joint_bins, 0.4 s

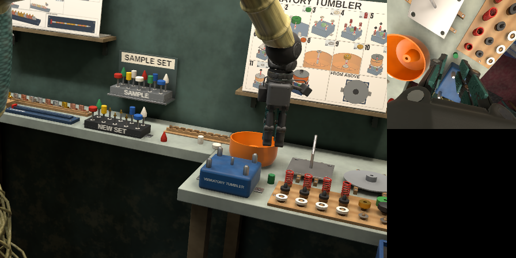R joints 132 39 12 96 129 45 -129, 764 -452 124, 3 1 -100, -55 -83 -3, 30. Torso joints 717. Camera -31 -1448 520, 47 83 -30, 88 -47 8

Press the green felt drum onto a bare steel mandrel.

113 124 127 117 137 127 145 69 129
